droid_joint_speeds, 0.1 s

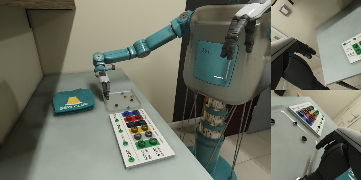R joints 50 39 -30 49 98 -79 -88, 544 -330 33, 6 21 -98, 28 93 22, 54, tips 15 0 124, 15 94 126, 6 43 74. L joints 90 55 -48 136 77 -109 70, 398 222 349, 0 0 -100, -100 0 0, 96, tips 15 12 123, 21 -106 124, 4 -106 125. Torso joints 326. Base. Camera 866 431 429, -51 -76 -41, -83 56 0

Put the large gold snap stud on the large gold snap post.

[-0.04, 0.02, 0.00, 0.10, -0.02, 0.04, 0.05, 0.44, 0.000, 0.000, 0.000, 0.000, 0.000, 0.000, 0.000, 0.000, 0.000, 0.00, -0.01, 0.00, 0.00, 0.00, 0.00, 0.00, 0.00, 0.000, 0.000, 0.000, 0.000, 0.000, 0.000, 0.000, 0.000, 0.000, 0.000, 0.000, 0.000, 0.00]
